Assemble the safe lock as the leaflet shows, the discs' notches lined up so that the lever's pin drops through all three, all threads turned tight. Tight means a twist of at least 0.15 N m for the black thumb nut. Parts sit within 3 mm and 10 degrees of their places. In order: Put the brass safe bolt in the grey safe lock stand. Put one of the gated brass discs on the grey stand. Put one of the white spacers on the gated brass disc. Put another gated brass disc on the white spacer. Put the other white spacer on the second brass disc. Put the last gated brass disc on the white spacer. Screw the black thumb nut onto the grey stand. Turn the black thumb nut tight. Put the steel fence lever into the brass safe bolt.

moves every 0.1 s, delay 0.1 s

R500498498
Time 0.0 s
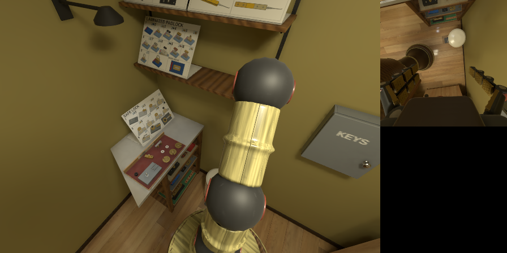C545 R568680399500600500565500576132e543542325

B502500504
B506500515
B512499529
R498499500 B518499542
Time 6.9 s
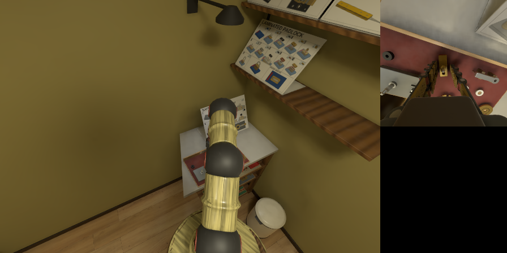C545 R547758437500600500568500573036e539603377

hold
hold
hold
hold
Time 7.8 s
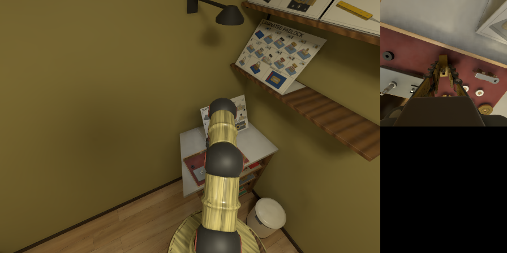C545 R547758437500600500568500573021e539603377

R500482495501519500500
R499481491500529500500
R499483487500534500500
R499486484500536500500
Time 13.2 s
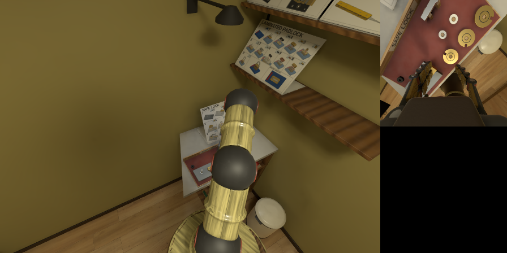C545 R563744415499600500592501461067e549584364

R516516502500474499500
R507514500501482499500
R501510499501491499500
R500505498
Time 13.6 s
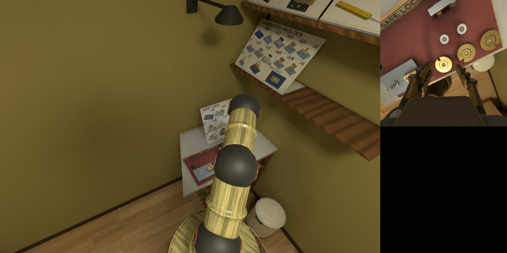C545 R571753416500600500600500502069e554591367

R500501498
R500500498
hold
R500499499
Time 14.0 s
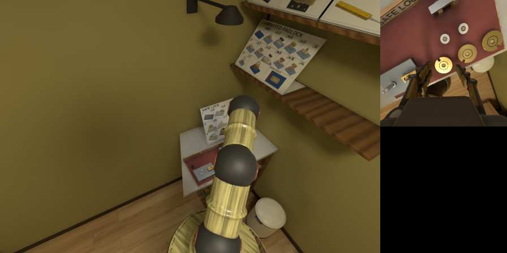C545 R571754416500600500600500502069e555592368

hold
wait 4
R500503499
R501509499500499500500
R501511499
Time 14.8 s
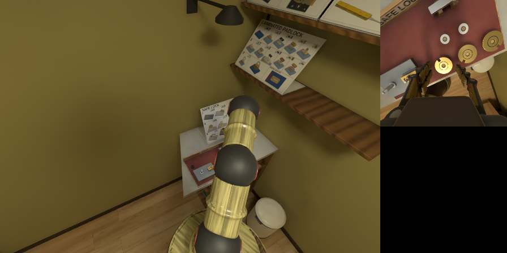C545 R571755417500600500600500502069e555593368

R501507500
R500503499
hold
R500498498
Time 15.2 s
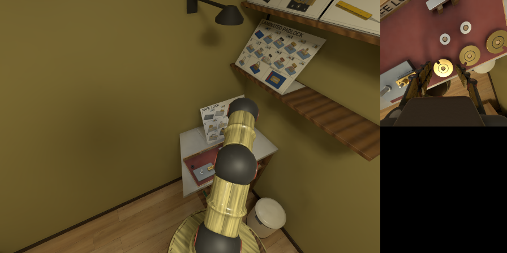C545 R571759416500600500600500503069e555597369

R500498498500500500475
hold
hold
hold
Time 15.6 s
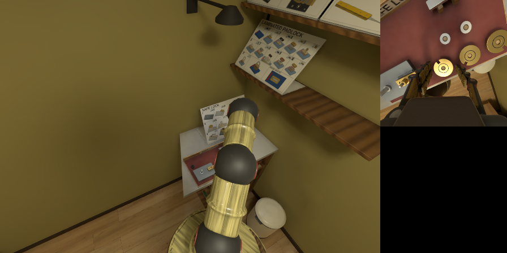C545 R571759416500600499600500503069e555597370

hold
hold
hold
hold
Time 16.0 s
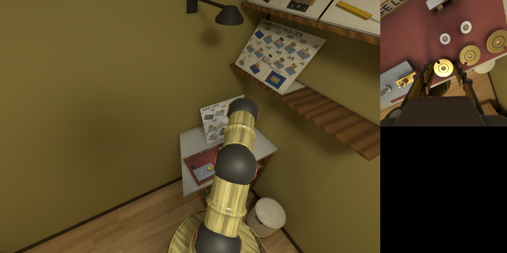C545 R571759416500600499600500503054e555597370

hold
hold
R500491499500502500500
R499484498500506500500
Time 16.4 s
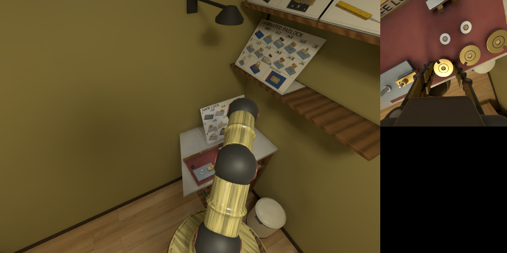C545 R571759416500600499600500502054e555597369

R494475497501517500500
R487470494500529500500
R478472491500535500500
R471479488500537501500
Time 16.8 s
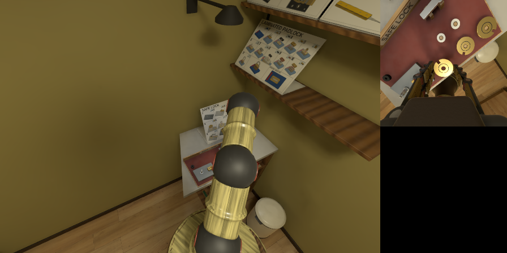C545 R567748415501600500596499471054e552588366

R467486487500538501500
R465491487499539501500
R464496486499539501500
R464497486500538501500
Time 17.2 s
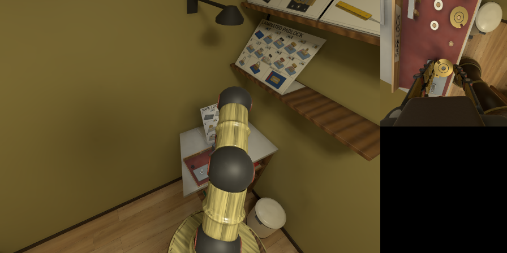C545 R552743410501600500563499423054e544581363

R464498486500538500500
R464498485500537500500
R468499487500534501500
R474499489501529501500
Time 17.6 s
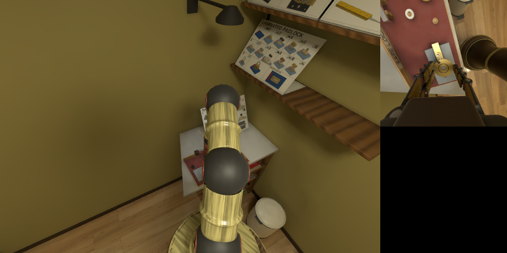C545 R537743405501600500512499401054e534578362

R482500492500520501500
R488500494500512501500
R494500497500506501500
R497501498
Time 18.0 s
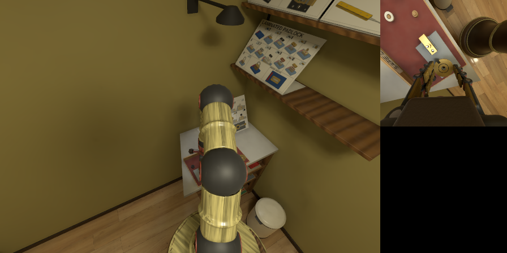C545 R529744402500600500485500401054e529578362

hold
R500499499
R500498499
hold
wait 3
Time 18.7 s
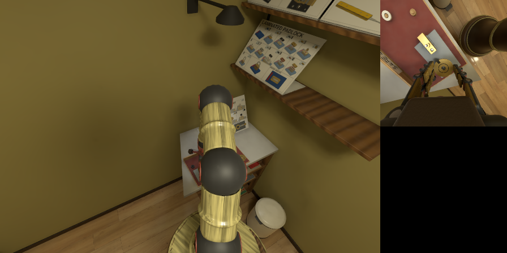C545 R529745402500600500485500401054e528579362

hold
R500501498
R500504498500499500500
R500506498
R500507499
R500508498
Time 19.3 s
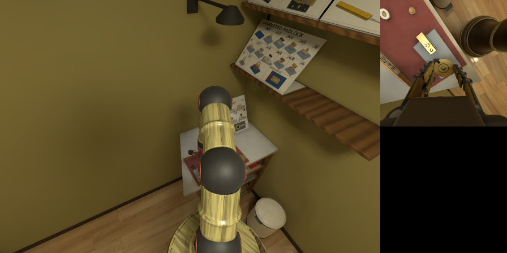C545 R529747402500600500486499401054e528580363

R500508498
R500508498
R500508498
R500507498
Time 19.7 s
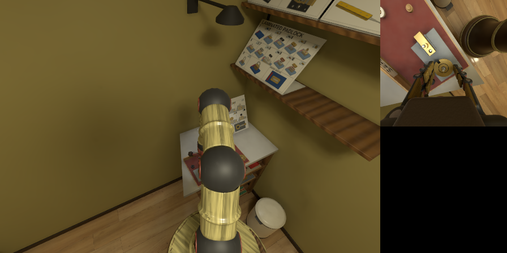C545 R529751402500600500486500401054e528584365

R500506498
R500503498
hold
hold
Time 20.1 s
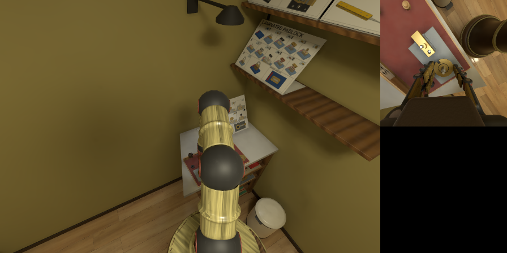C545 R529755402500600500486500401054e528587366

R500499498500499500512
hold
R500499499500500500500
hold
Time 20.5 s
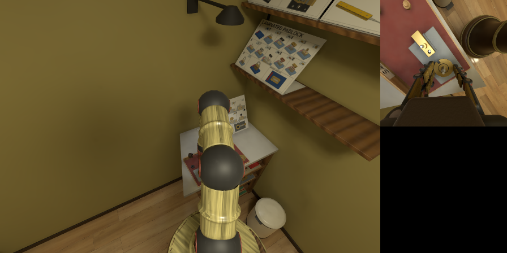C545 R529755402500600500486500401054e528587366

hold
R500499499
hold
hold
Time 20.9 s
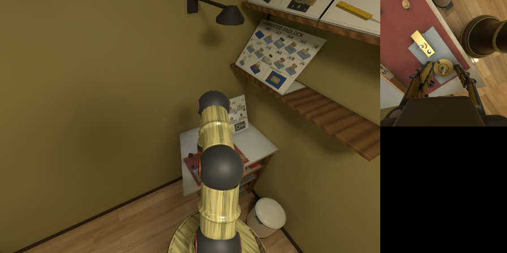C545 R529755402500600500486500401066e528587366

R500494499
R500486499
R501479499500500500474
R501475499
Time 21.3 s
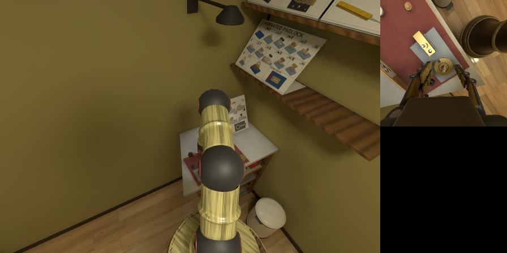C545 R529753402500600500486500401066e528585365

R508478504
R519485514500501500500
R530492523
R538496530500501500500
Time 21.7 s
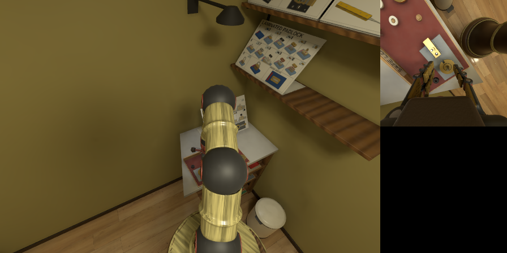C545 R535744407500600500485500401051e531579363

R542497532
R542497532
R541498531501501499500
R541501531
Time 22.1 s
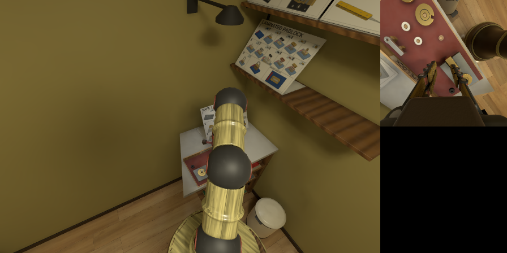C545 R550744419499600499485499401040e541584366

R540505530501501499500
R538511528500501499500
R529514522
R517516513501501500500
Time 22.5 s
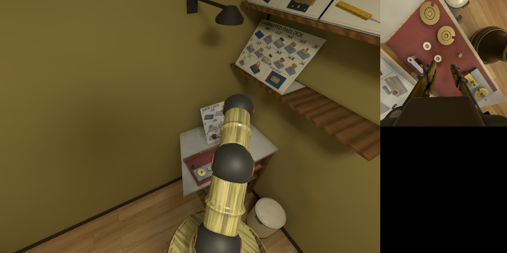C545 R569748434500600499483499402040e551594371

R507513504
R502507500
R500502499
R500501498
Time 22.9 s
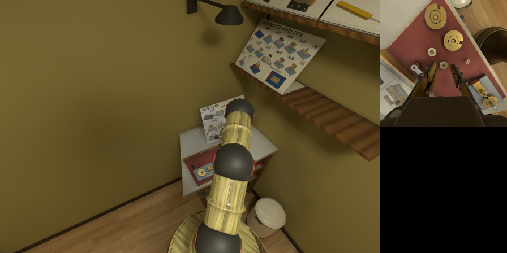C545 R572753436499600499482499402040e554601373

hold
R500499499
hold
hold
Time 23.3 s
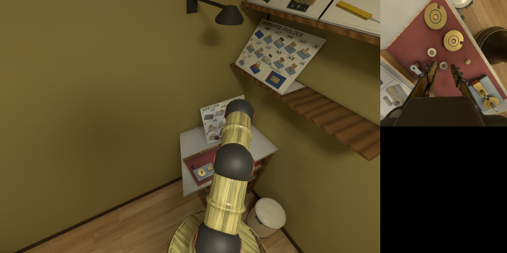C545 R572754436500600500482499402040e554601374

hold
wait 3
R500504498
R500509498
R500510498
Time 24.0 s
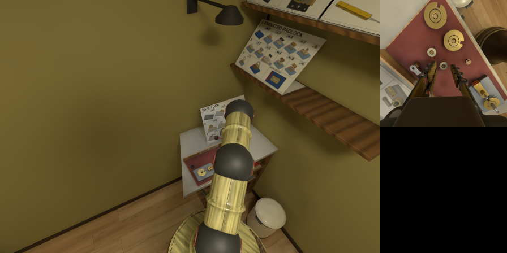C545 R572754436500600500482500402040e554602374

R500508499
R500504499
hold
hold
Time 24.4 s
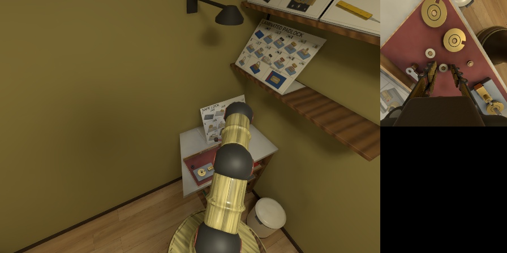C545 R572759436500600499482499402040e554605375

R500498498500500500474
hold
R500498499
hold
hold
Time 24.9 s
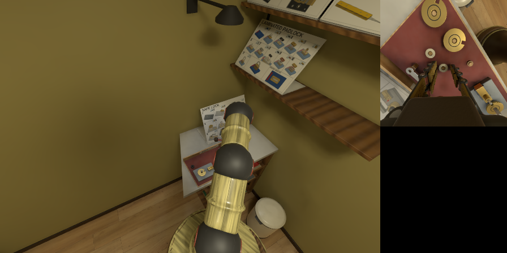C545 R572759436500600499482499402036e554605375

hold
hold
hold
hold
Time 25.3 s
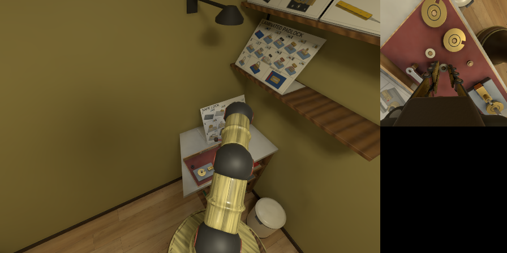C545 R572759436500600499482499402024e554605375

hold
R500490498
R498482497
R490471491
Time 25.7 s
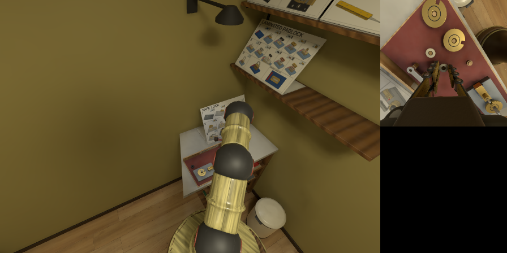C545 R572758435500600499482499402024e554604374

R479467482500500500500
R469471474
R461481467
R457490465
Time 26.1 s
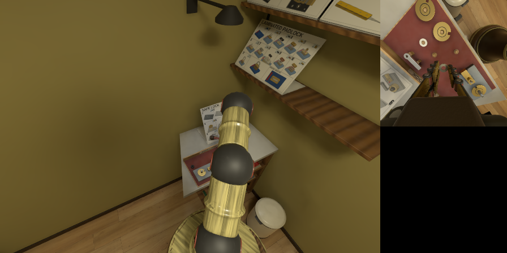C545 R561745428500600501482501402024e548591369

R457495466
R457498465
R458499465
R462499468
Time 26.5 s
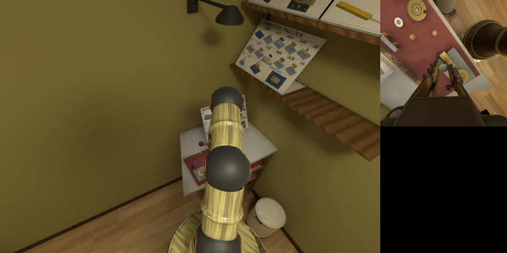C545 R543743413501600500482500402024e538582364

R468499472
R477500479
R486500487
R493501494
